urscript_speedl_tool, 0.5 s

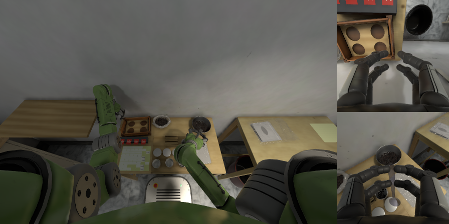R 185 650 282, 45 63 63, 81 1 -59, 5, tips 18 -12 131, 18 9 130, -18 9 130, -18 -10 131. L -365 698 451, 0 100 0, -100 0 1, 19, tips 18 17 146, 18 -17 146, -18 -17 147, -18 17 146. Base. Head 0 55. Camera 848, 0 82 57, 100 0 0

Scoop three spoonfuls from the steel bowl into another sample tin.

speedl(in_tool([0.155, 0.060, 0.193, -0.86, 0.04, 0.67]), a=5) # right
rq_move(247) # right
set_thumb([0.000, 0.000, 0.000]) # right
set_index([0.000, 0.000, 0.000]) # right
set_middle([0.000, 0.000, 0.000]) # right
set_ring([0.000, 0.000, 0.000]) # right
speedl(in_tool([-0.001, 0.000, 0.001, 0.00, 0.00, 0.00]), a=5) # left
rq_move(217) # left
set_thumb([0.000, 0.000, 0.000]) # left
set_index([0.000, 0.000, 0.000]) # left
set_middle([0.000, 0.000, 0.000]) # left
set_ring([0.000, 0.000, 0.000]) # left
set_base([0.000, 0.000, 0.000])
set_head([0.00, 0.00])
